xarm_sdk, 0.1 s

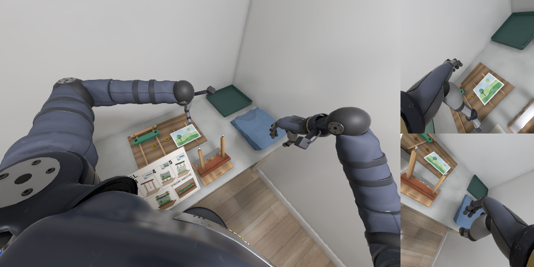R 500 -159 1139, 5 -16 -99, 64 76 -9, 34, tips 15 22 124, 24 71 125, 6 72 125, -10 40 66, -22 39 60. L 522 262 1114, 0 0 -100, -81 -59 0, 96, tips 15 33 109, 21 -127 109, 4 -129 110, -13 -127 108, -30 -122 87. Base. Head 22 55. Camera 117 27 1586, 53 22 -82, 38 -93 0
right.set_servo_cartesian([500.1, -159.4, 1138.6, -174.8, 8.0, 140.5])
right.set_gripper_position(303)
right.move_thumb(15.0, 22.2, 124.4)
right.move_index(23.7, 71.1, 125.4)
right.move_middle(5.9, 71.8, 125.2)
right.move_ring(-9.8, 40.1, 66.1)
right.move_little(-21.5, 38.8, 60.0)
left.set_servo_cartesian([521.7, 262.2, 1113.9, -179.8, 0.0, -53.8])
left.set_gripper_position(850)
left.move_thumb(15.0, 33.1, 109.1)
left.move_index(21.0, -126.9, 108.8)
left.move_middle(3.8, -128.7, 109.9)
left.move_ring(-12.6, -127.0, 107.9)
left.move_little(-29.7, -122.2, 86.8)
base.move(0.0, 0.0, 0.0)
head.move(22.0, 55.0)

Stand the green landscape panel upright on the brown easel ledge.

right.set_servo_cartesian([500.3, -159.4, 1138.5, -174.8, 8.0, 140.5])
right.set_gripper_position(299)
right.move_thumb(15.2, 22.6, 124.5)
right.move_index(23.7, 71.2, 125.5)
right.move_middle(5.9, 71.8, 125.1)
right.move_ring(-9.8, 40.2, 66.7)
right.move_little(-21.3, 38.9, 60.1)
left.set_servo_cartesian([527.7, 271.0, 1087.8, -180.8, 0.3, -49.3])
left.move_thumb(15.0, 29.1, 111.1)
left.move_index(21.0, -125.1, 110.7)
left.move_middle(3.8, -126.1, 111.7)
left.move_ring(-12.6, -126.0, 108.9)
left.move_little(-29.7, -121.2, 87.8)
head.move(21.9, 55.0)
